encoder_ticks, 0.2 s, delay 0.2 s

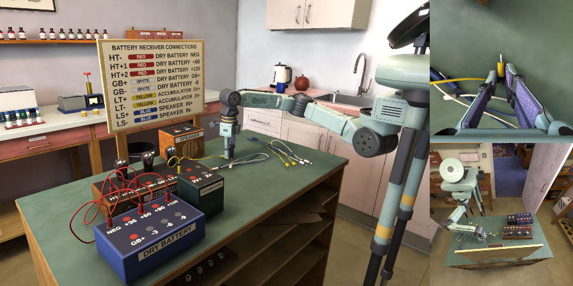R joints 17 99 -81 91 99 -98 -130, 701 263 18, 1 1 -100, 43 -90 0, 15. Torso joints 605. Base. Camera -72 1071 482, 68 -64 -35, -68 -73 1
2246,3170,1128,3086,3171,929,568,15,605,0,0,2048

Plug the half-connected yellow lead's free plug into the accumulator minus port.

2248,3170,1128,3089,3171,929,570,0,605,0,0,2048
